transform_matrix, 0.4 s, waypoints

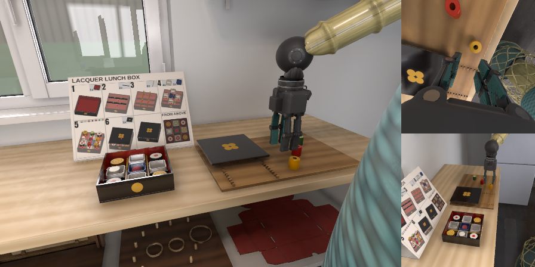R 587 -62 99, 0 0 -100, -99 -14 0, 40. Base. Camera 29 233 356, 93 -10 -36, -11 -99 -3
matrix: 0.142 -0.990 -0.001 0.587 -0.990 -0.142 0.005 -0.062 -0.005 0.000 -1.000 0.099; gripper: 0.040
base: 0.000 0.000 0.000

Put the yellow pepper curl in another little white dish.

matrix: 0.141 -0.990 -0.003 0.586 -0.990 -0.141 -0.003 -0.103 0.003 0.004 -1.000 0.082
